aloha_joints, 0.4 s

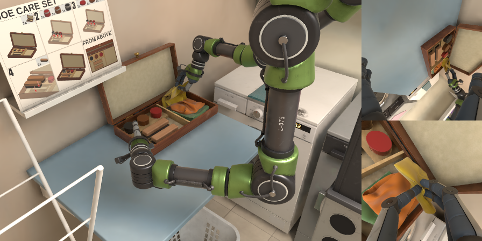R joints 7 34 49 23 -84 11, 745 -240 1001, 63 9 -78, 70 -51 51, 0, tips 0 -8 144, 12 5 147, -12 8 145. L joints 26 -11 97 85 -63 103, 505 213 1031, 45 -54 -71, 69 -29 66, 126, tips 0 103 127, 12 -101 129, -12 -100 130. Torso joints 839. Base. Camera -179 808 1815, 53 -61 -59, -75 -66 -1
[0.456, -0.195, 1.694, 1.479, -1.100, 1.792, 1.00, 0.000, 0.103, 0.127, 0.012, -0.101, 0.129, -0.012, -0.100, 0.130, 0.129, 0.595, 0.851, 0.404, -1.474, 0.189, 0.00, 0.000, -0.008, 0.144, 0.012, 0.005, 0.147, -0.012, 0.008, 0.145, 0.839, 0.000, 0.000, 0.000]

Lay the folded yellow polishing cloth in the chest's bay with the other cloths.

[0.455, -0.195, 1.693, 1.479, -1.100, 1.792, 1.00, 0.000, 0.103, 0.126, 0.012, -0.102, 0.128, -0.012, -0.103, 0.128, 0.130, 0.555, 0.906, 0.397, -1.497, 0.199, 0.00, 0.000, 0.005, 0.138, 0.012, -0.009, 0.140, -0.012, 0.000, 0.142, 0.839, 0.000, 0.000, 0.000]
